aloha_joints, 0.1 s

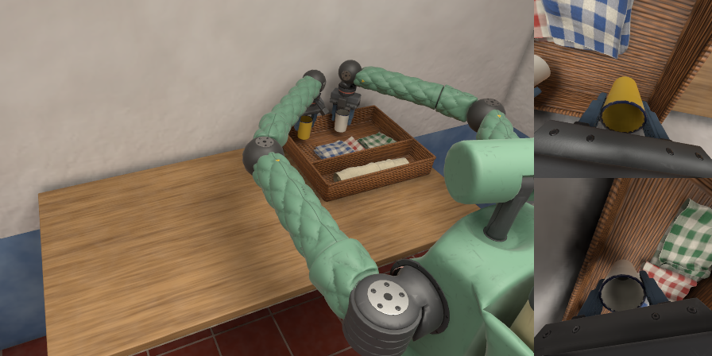R joints 91 43 -89 74 -89 91 87, 951 -361 90, 0 1 -100, -83 -55 -1, 57. L joints 92 -1 -91 54 84 -83 48, 978 -195 93, 17 -2 -98, 12 99 0, 56. Torso joints 533. Base. Camera -225 696 1019, 67 -40 -63, -49 -87 4
[1.609, -0.010, -1.584, 0.946, 1.471, -1.456, 0.846, 0.51, 1.594, 0.749, -1.556, 1.287, -1.559, 1.592, 1.523, 0.52, 0.533, 0.000, 0.000, 0.000]

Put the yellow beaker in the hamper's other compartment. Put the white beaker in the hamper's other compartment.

[1.597, -0.010, -1.586, 0.944, 1.463, -1.447, 0.846, 0.49, 1.588, 0.749, -1.565, 1.287, -1.560, 1.578, 1.522, 0.49, 0.533, 0.000, 0.000, 0.000]
